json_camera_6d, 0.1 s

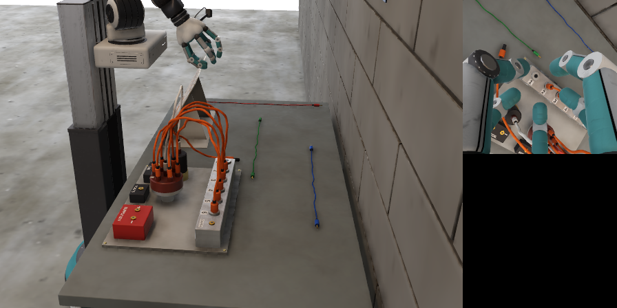R -70 -314 1694, 57 75 35, -23 55 -80, 46, tips 0 -31 147, 29 -10 147, 19 25 147, -18 25 146, -29 -10 147. Base. Camera 832, 0 -91 -42
{"arm": {"position": [-0.070, -0.314, 1.694], "rotation": [0.793, -0.377, -0.479, -0.225, 0.549, -0.805], "gripper": 0.046, "thumb": [0.000, -0.031, 0.147], "index": [0.029, -0.010, 0.147], "middle": [0.019, 0.025, 0.147], "ring": [-0.018, 0.025, 0.146], "little": [-0.029, -0.010, 0.147]}, "base": [0.000, 0.000, 0.000]}

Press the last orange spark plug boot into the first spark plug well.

{"arm": {"position": [-0.058, -0.282, 1.725], "rotation": [0.757, -0.272, -0.594, -0.348, 0.601, -0.719], "gripper": 0.046, "thumb": [0.000, -0.031, 0.147], "index": [0.029, -0.009, 0.147], "middle": [0.018, 0.025, 0.147], "ring": [-0.018, 0.025, 0.146], "little": [-0.029, -0.010, 0.147]}, "base": [0.000, 0.000, 0.000]}
